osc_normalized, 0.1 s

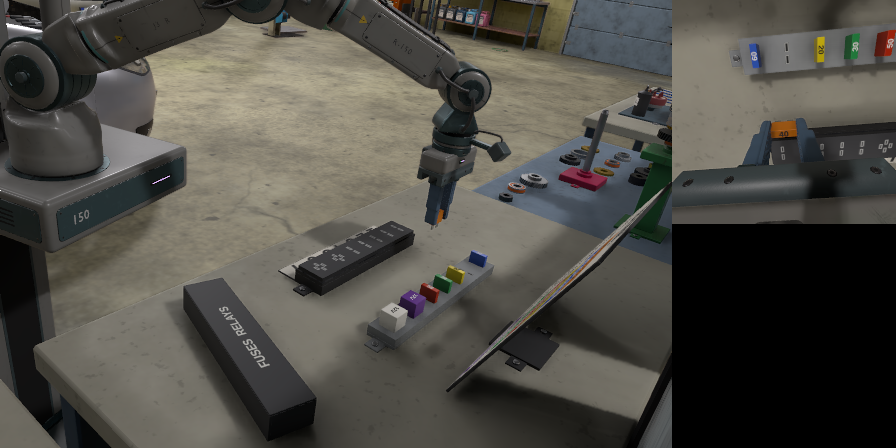R 686 229 95, 0 0 -100, -29 -96 0, 28. Camera 826 -680 493, -30 85 -44, 91 39 12

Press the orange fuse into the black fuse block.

[-0.054, 0.028, 0.000, -0.008, 0.009, 0.268, 1.00]
